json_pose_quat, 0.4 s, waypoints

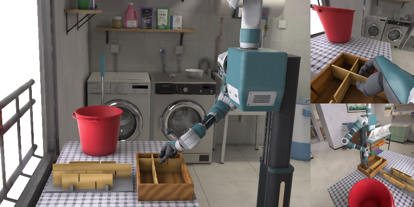R 320 -366 798, 52 -9 -85, 1 -99 11, 16, tips 16 32 123, 21 63 125, 5 63 124, -10 38 59, -21 37 55. Base. Camera 567 1438 1502, -11 -97 -23, -99 11 2
{"arm": {"position": [0.320, -0.366, 0.798], "rotation": [0.050, 0.961, 0.019, 0.271], "gripper": 0.016, "thumb": [0.016, 0.032, 0.123], "index": [0.021, 0.063, 0.125], "middle": [0.005, 0.063, 0.124], "ring": [-0.010, 0.038, 0.059], "little": [-0.021, 0.037, 0.055]}, "base": [0.000, 0.000, 0.000]}

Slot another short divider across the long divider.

{"arm": {"position": [0.321, -0.366, 0.811], "gripper": 0.015, "thumb": [0.015, 0.031, 0.124], "index": [0.021, 0.062, 0.125], "middle": [0.004, 0.063, 0.126], "little": [-0.020, 0.038, 0.055]}}
